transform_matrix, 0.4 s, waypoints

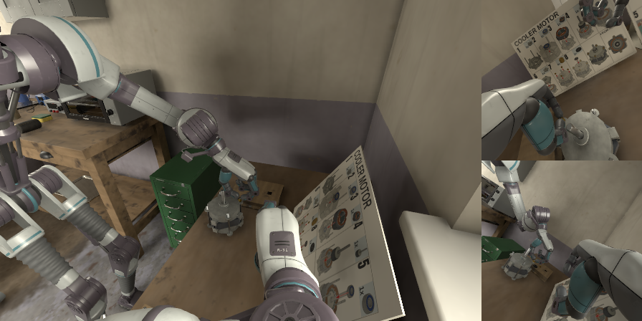R 771 -63 169, -9 56 -82, -14 81 57, 19, tips 24 31 133, 25 86 135, 8 54 93. L 639 149 80, 1 -1 -100, -100 -5 -1, 0, tips 24 -45 133, 27 -70 135, 9 -54 91. Base. Camera 811 -359 535, -27 82 -51, 96 28 -4
right matrix: -0.986 -0.139 -0.093 0.771 -0.167 0.812 0.560 -0.063 -0.003 0.567 -0.823 0.169; gripper: 0.019; thumb: 0.024 0.031 0.133; index: 0.025 0.086 0.135; middle: 0.008 0.054 0.093
left matrix: 0.049 -0.999 0.007 0.639 -0.999 -0.049 -0.007 0.149 0.008 -0.007 -1.000 0.080; gripper: 0.000; thumb: 0.024 -0.045 0.133; index: 0.027 -0.070 0.135; middle: 0.009 -0.054 0.091
base: 0.000 0.000 0.000

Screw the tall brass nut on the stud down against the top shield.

right matrix: -0.986 -0.139 -0.093 0.771 -0.167 0.811 0.560 -0.064 -0.003 0.568 -0.823 0.169; thumb: 0.024 0.030 0.133; middle: 0.008 0.055 0.093
left matrix: -0.253 -0.967 0.006 0.640 -0.967 0.253 -0.004 0.149 0.003 -0.007 -1.000 0.079; thumb: 0.025 -0.050 0.131; index: 0.028 -0.066 0.133; middle: 0.009 -0.054 0.085
